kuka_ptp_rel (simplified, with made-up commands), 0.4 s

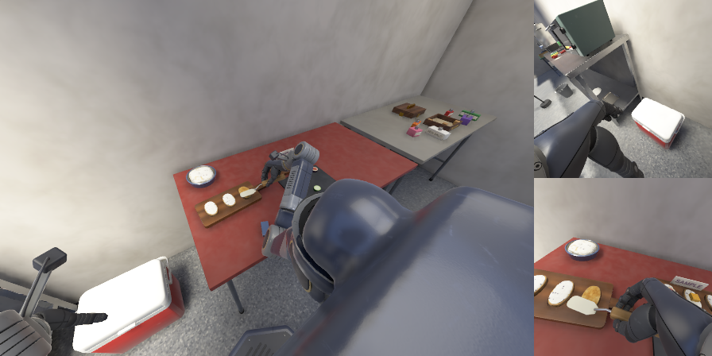R joints 34 35 32 88 20 -100 -21, 436 -496 86, 16 39 -91, 89 -46 -4, 15, tips 15 31 125, 23 61 126, 6 61 125, -10 43 56, -22 41 51. L joints 37 89 -91 125 51 -102 132, 433 130 173, 18 -21 -96, -73 -68 1, 96, tips 15 12 123, 21 -106 124, 4 -106 125, -13 -107 122, -28 -104 102. Torso joints 496. Base. Head -51 43. Camera 85 -66 623, 46 -57 -68, -78 -63 0

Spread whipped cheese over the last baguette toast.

R: PTP_REL {A1 0.50, A2 -0.66, A3 0.65, A4 0.10, A5 0.90, A6 -0.22, A7 -0.68}
R: GRIP(0.3)
